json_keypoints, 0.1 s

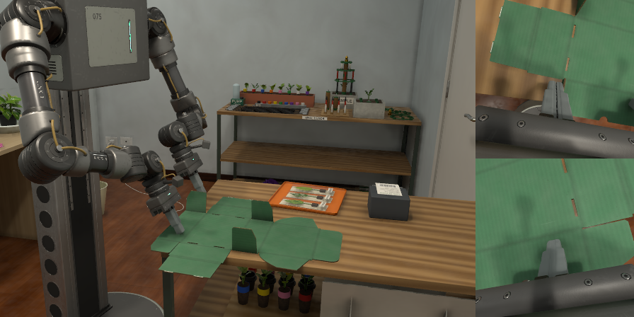R 411 -82 778, 47 9 -88, 17 -99 0, 0. L 374 107 828, 46 9 -88, 18 -98 0, 0. Base. Camera 1111 -1116 1350, -43 86 -28, 89 45 2
{"right": {"points": [353.8, -92.5, 883.1, 408.8, -72.4, 777.8, 412.2, -92.1, 777.8]}, "left": {"points": [318.5, 95.9, 934.1, 375.5, 96.8, 828.0, 371.8, 116.5, 828.1]}, "base": [0.0, 0.0, 0.000]}

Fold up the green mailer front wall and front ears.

{"right": {"points": [354.5, -92.4, 875.0, 407.9, -71.9, 769.0, 411.5, -91.9, 768.9]}, "left": {"points": [325.3, 68.6, 924.1, 382.6, 66.5, 818.0, 378.0, 91.1, 818.0]}}
